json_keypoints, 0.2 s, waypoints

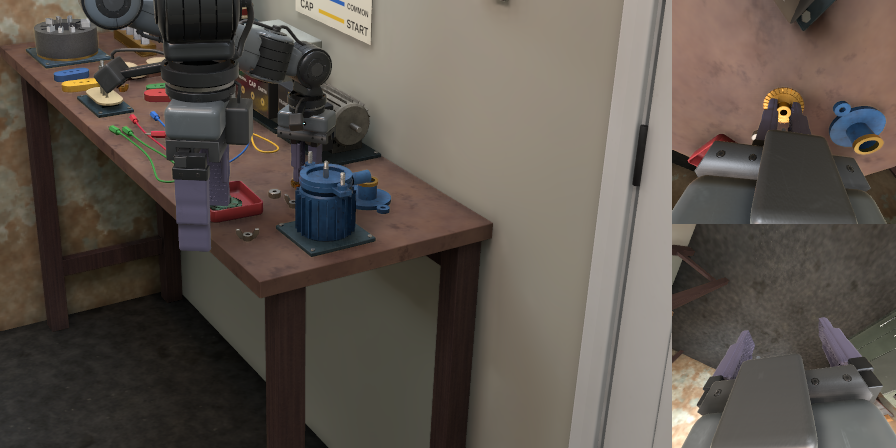R 363 -552 1175, 0 0 -100, 0 -100 0, 94. L 369 361 842, 0 0 -100, 96 -29 0, 20. Base. Camera 557 -1520 1622, -6 90 -42, 100 8 1
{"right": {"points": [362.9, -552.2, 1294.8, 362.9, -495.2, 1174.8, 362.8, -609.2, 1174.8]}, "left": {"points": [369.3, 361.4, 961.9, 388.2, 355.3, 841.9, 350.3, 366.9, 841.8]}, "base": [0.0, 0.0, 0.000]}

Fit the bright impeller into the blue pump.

{"right": {"points": [362.9, -552.2, 1294.2, 362.9, -495.3, 1174.2, 362.8, -609.3, 1174.3]}, "left": {"points": [370.1, 351.4, 991.9, 379.8, 348.2, 871.9, 360.3, 354.1, 871.8]}, "base": [-0.2, 0.2, 0.000]}
